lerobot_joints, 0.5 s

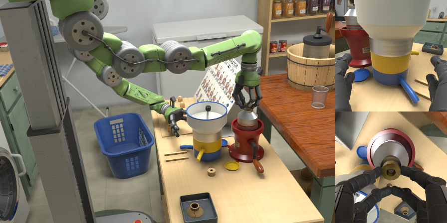R joints -16 46 23 26 136 123 -152, 643 -38 235, -5 -4 -100, 59 -81 0, 25, tips 18 -20 146, 18 21 146, -18 5 141, -18 -5 141. L joints 25 -23 46 30 119 -99 -6, 437 91 100, 50 -86 -10, -87 -50 0, 126, tips 18 74 146, 18 -74 147, -18 -74 146, -18 74 147. Torso joints 770. Base. Camera 222 -1206 856, 8 88 -46, 99 -13 -7
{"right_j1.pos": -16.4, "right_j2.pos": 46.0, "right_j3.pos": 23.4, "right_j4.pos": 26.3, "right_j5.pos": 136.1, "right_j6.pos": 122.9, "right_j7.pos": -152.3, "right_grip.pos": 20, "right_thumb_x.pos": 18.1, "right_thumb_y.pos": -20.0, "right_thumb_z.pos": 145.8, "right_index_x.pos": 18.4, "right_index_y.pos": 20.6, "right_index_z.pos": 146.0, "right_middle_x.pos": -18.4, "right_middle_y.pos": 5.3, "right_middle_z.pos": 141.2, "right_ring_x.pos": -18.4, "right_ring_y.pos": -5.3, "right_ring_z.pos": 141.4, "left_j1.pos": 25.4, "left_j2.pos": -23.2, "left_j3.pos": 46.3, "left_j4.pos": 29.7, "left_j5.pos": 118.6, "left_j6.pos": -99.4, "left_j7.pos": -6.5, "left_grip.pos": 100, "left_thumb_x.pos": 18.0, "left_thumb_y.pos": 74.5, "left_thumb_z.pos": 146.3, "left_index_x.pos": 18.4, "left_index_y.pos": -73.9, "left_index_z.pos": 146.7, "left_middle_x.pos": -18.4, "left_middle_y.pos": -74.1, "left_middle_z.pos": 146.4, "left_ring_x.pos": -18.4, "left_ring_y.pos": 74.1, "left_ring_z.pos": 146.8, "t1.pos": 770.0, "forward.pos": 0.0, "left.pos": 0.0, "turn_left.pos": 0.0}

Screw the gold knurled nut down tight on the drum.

{"right_j1.pos": -16.4, "right_j2.pos": 48.0, "right_j3.pos": 17.0, "right_j4.pos": 32.0, "right_j5.pos": 138.8, "right_j6.pos": 124.6, "right_j7.pos": -96.4, "right_grip.pos": 7, "right_thumb_x.pos": 19.0, "right_thumb_y.pos": -2.2, "right_thumb_z.pos": 138.9, "right_index_x.pos": 17.4, "right_index_y.pos": -6.4, "right_index_z.pos": 135.0, "right_middle_x.pos": -18.4, "right_middle_y.pos": -4.6, "right_middle_z.pos": 136.2, "right_ring_x.pos": -18.4, "right_ring_y.pos": 4.6, "right_ring_z.pos": 136.4, "left_j1.pos": 25.3, "left_j2.pos": -22.8, "left_j3.pos": 45.3, "left_j4.pos": 30.5, "left_j5.pos": 118.6, "left_j6.pos": -99.3, "left_j7.pos": -6.3, "left_grip.pos": 100, "left_thumb_x.pos": 17.9, "left_thumb_y.pos": 74.5, "left_thumb_z.pos": 146.3, "left_index_x.pos": 18.4, "left_index_y.pos": -73.8, "left_index_z.pos": 146.0, "left_middle_x.pos": -18.4, "left_middle_y.pos": -74.0, "left_middle_z.pos": 146.2, "left_ring_x.pos": -18.4, "left_ring_y.pos": 74.0, "left_ring_z.pos": 146.1, "t1.pos": 770.9, "forward.pos": 0.1, "left.pos": -0.1, "turn_left.pos": 0.0}
